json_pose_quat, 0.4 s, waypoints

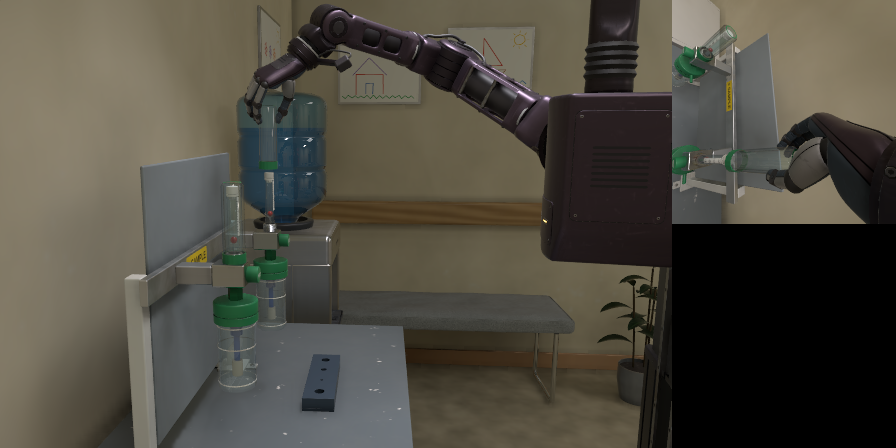R 601 -136 539, 32 -27 -91, 65 76 0, 26, tips 13 20 104, 18 59 105, 3 58 105, -10 53 102, -24 55 92. Base. Camera 201 869 519, 26 -95 -16, -97 -26 0
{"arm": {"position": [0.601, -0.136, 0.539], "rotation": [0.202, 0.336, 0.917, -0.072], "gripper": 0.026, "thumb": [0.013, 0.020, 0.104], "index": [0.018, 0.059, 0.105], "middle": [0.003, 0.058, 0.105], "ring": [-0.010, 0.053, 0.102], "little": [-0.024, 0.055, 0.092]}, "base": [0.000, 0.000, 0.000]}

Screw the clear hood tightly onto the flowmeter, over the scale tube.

{"arm": {"position": [0.602, -0.136, 0.490], "rotation": [0.204, 0.336, 0.917, -0.072], "gripper": 0.012, "thumb": [0.014, 0.035, 0.100], "index": [0.018, 0.049, 0.103], "middle": [0.003, 0.053, 0.103], "little": [-0.023, 0.055, 0.092]}, "base": [0.000, 0.000, -0.001]}
